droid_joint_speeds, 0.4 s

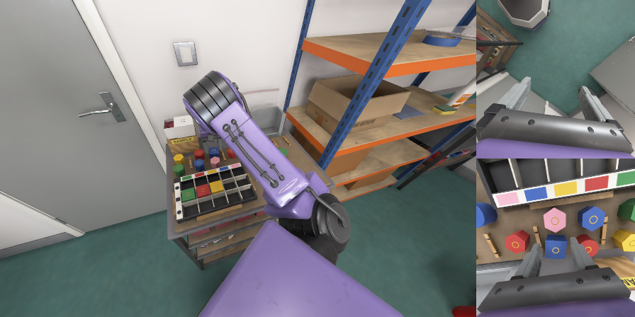R joints 127 -2 -32 80 50 -66 9, 554 -421 854, -1 0 -100, 50 87 0, 56. L joints 165 -14 -38 98 49 -94 -12, 429 402 1100, 0 0 -100, 0 100 0, 94. Torso joints 662. Base. Head -50 47. Camera 101 -62 1378, 44 -53 -73, -77 -64 0

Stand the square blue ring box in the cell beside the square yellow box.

[-0.17, 0.07, -0.03, -0.23, 0.04, -0.05, 0.38, 0.41, 0.00, 0.00, 0.00, 0.00, 0.00, 0.00, 0.00, 0.00, 0.000, 0.000, 0.000, 0.000, 0.00, 0.00]
